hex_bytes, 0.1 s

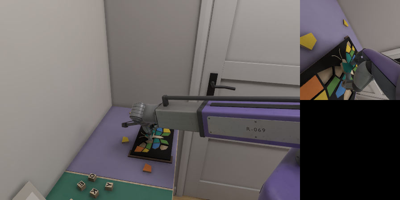R 25 610 768, 31 95 -4, 10 1 100, 10, tips 18 26 104, 17 70 105, 7 32 70, -8 28 65, -17 31 57. Base. Camera 650, 1 47 88, 100 -2 0

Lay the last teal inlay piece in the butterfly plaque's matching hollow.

8067FF8188127F17FBFFF800800800800800800800800800800800800800800800800800800
